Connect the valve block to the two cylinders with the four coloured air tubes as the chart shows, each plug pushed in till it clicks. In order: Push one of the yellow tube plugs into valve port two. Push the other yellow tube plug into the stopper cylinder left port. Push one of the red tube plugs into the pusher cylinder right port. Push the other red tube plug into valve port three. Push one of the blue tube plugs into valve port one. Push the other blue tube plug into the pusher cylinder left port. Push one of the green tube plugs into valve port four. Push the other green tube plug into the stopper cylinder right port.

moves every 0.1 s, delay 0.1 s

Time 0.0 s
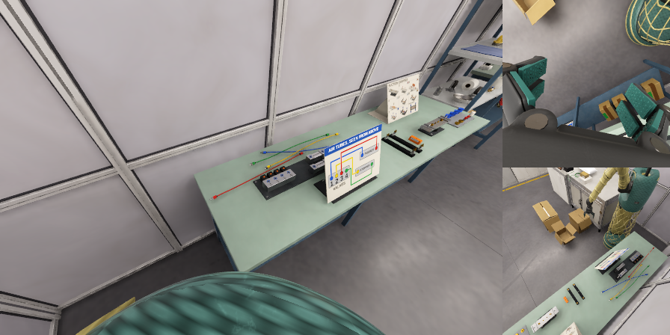C545 R681635267499600500406499534112e616476274 E520545

hold
E491500
E467500
E434501
E401501
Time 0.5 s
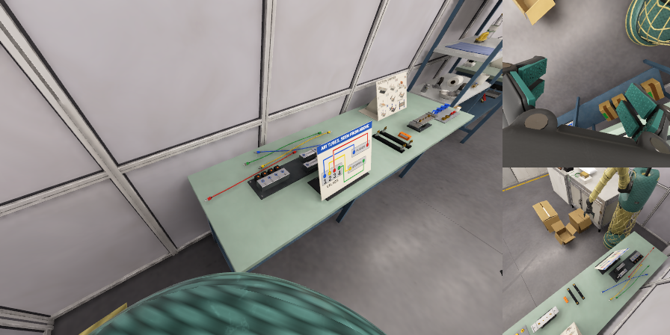C545 R677635280499600500404499527112e612476282 E516545

E378502
E370501
E377501
E399501
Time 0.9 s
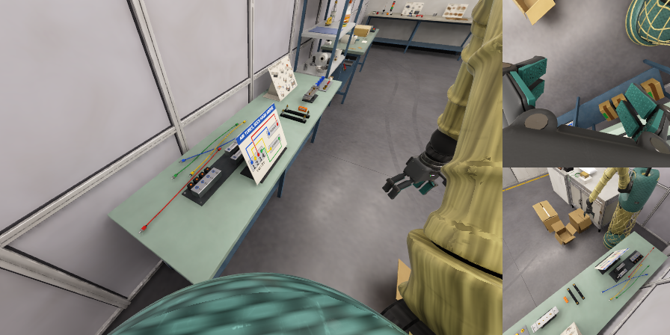C546 R628634358499600500403499477112e570476328 E487546

E433501
hold
hold
hold
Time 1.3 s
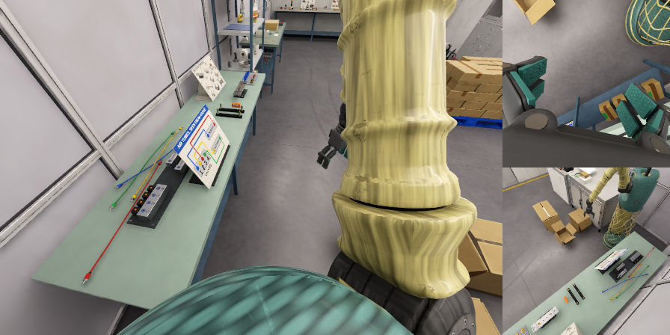C546 R585634389500600500414499450112e538476343 E470546

hold
hold
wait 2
B500500496
B501500487
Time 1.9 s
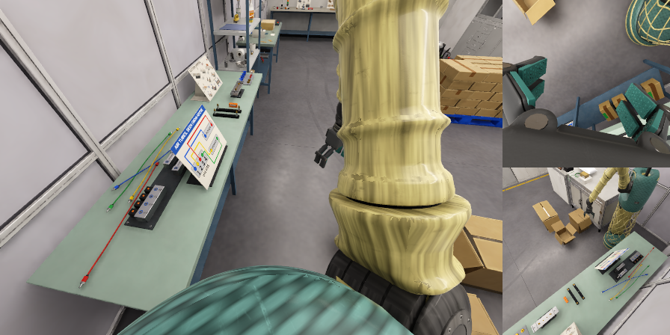C546 R583634390500600500414499449112e537476344 E470546

B503500476
R502500499 B504500465
B504500455
B505500445
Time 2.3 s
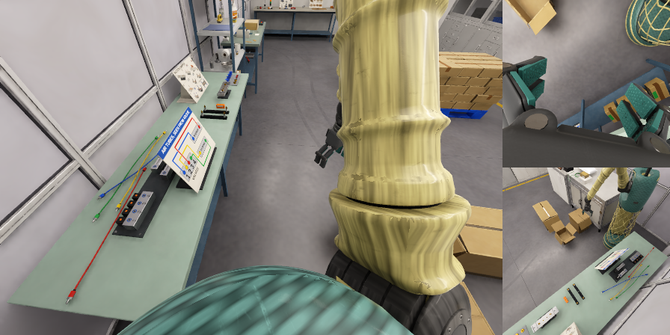C546 R584634390500600499414500449112e535476344 E470546

R501499499 B507500437
B507500431
B507500426
B508499423
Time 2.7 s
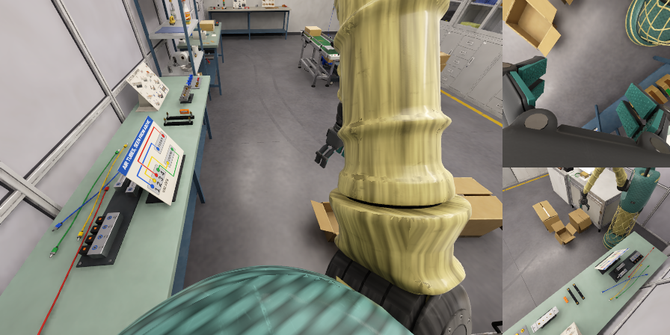C546 R584634390500600499414499449112e534476344 E470546

R501499498 B508499421
B508499423
B507499426
B507499429
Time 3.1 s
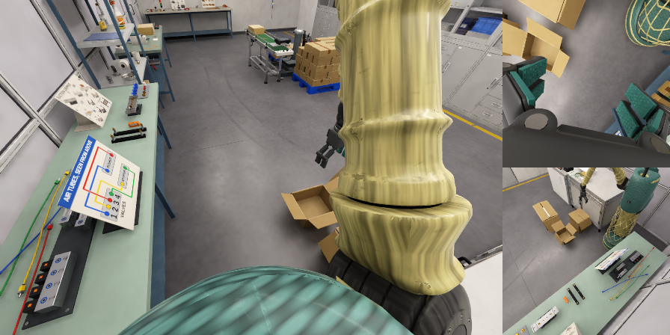C546 R584634389499600500414499449112e534475344 E470546

B507500435
R499500500 B506500443
R498500500 B505500451
R498499500 B504500460
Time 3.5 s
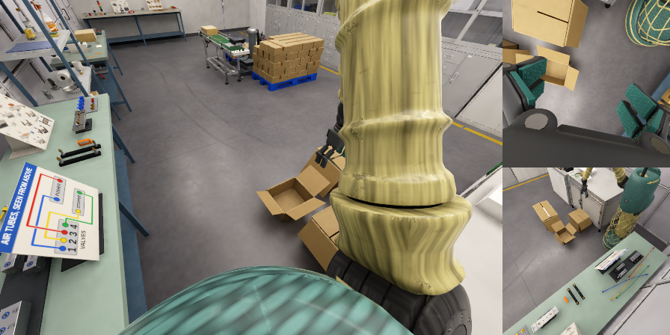C546 R584634390499600500414499449112e535475344 E470546

B503500471
R498499500 B501500483
R497499500 B501500494
B504500500
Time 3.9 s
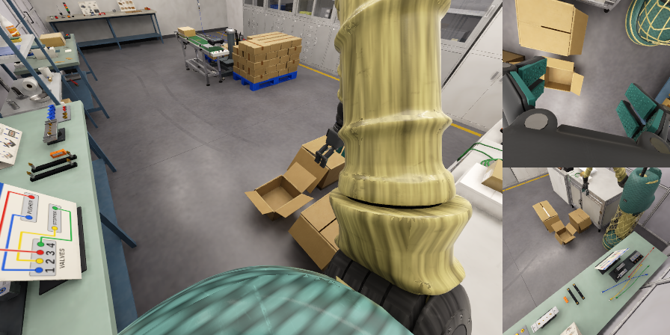C546 R583634390499600500414499449112e537475344 E470546

R498500500 B508500502
B514500502
B519500502
B525500502
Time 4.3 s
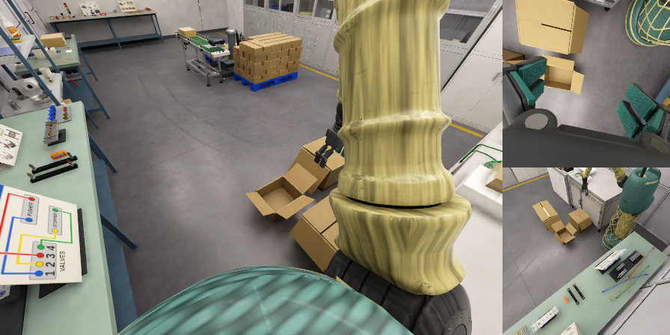C546 R583634390499600500414499449112e537476343 E470546

B530500502
B535500502
B539500503
B544500503
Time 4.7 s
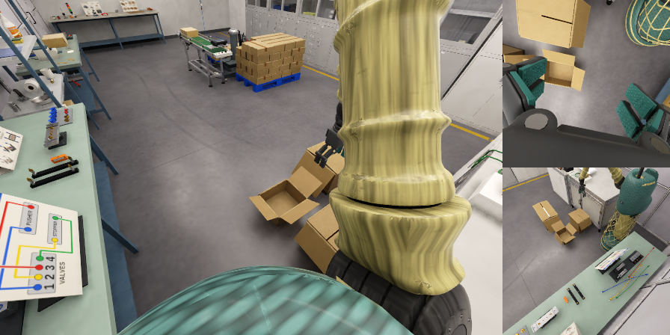C546 R583634390499600500414499449112e538476342 E470546

B549500504
B552500504
B556500504
B559500505
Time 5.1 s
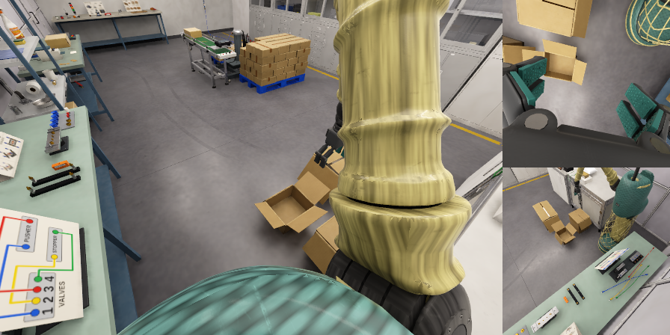C546 R583634390500600500414499449112e539476341 E470546

B562500505
B564500505
B566500505
B568500505
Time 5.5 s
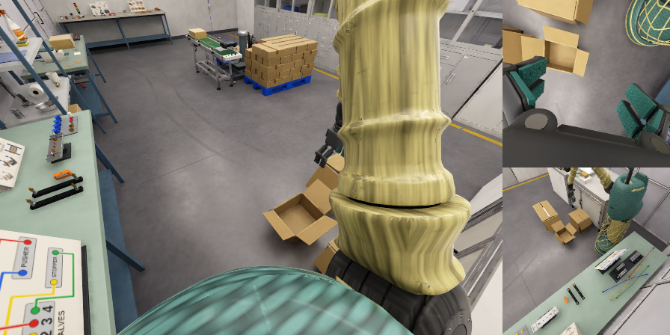C546 R583634390500600500414499449112e539476340 E470546

B570500505
B570501506
B570501506
B570500504
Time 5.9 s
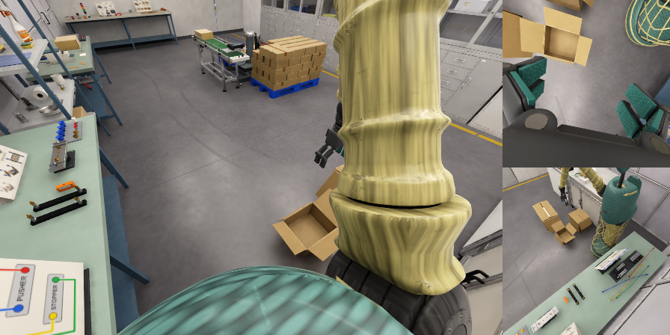C546 R583634390499600500414499449112e539476340 E470546

B570500503
B569500505
B567501505
B565501505
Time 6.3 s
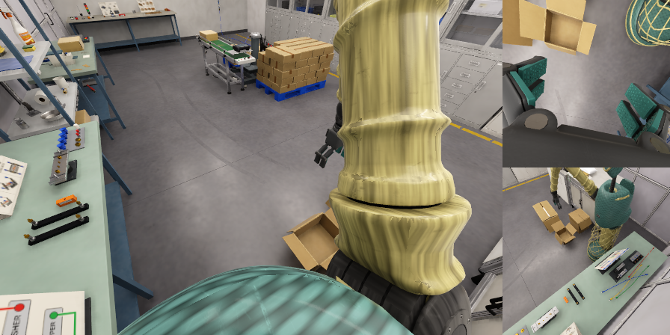C546 R583634390500600500414499449112e539476340 E470546

B563500503
B561500503
B558500505
B554500504
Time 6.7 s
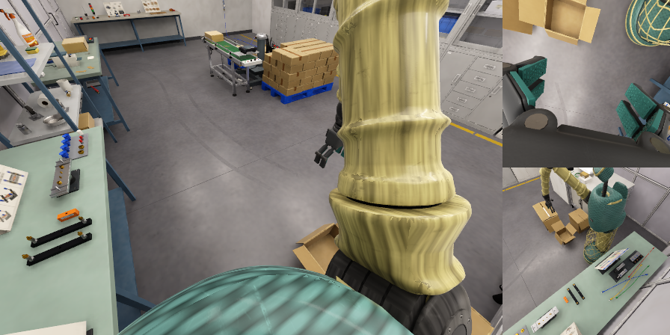C546 R583634390500600500414499449112e539476341 E470546

B550500504
B547500504
B542500503
B537500503
